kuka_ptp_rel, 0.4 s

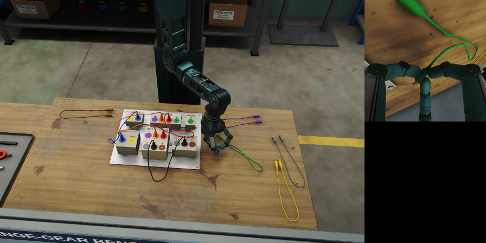R joints -44 -3 98 -10 -102 -7, 348 223 877, 43 32 -84, 48 71 52, 12, tips 0 -17 136, 12 7 135, -11 6 135. Torso joints 829. Base. Camera 1019 159 1866, -63 -8 -77, -13 99 0

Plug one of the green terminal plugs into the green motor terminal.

PTP_REL {A1 -2.00, A2 5.89, A3 -7.34, A4 -15.35, A5 2.64, A6 -30.78}
GRIP(0.0)
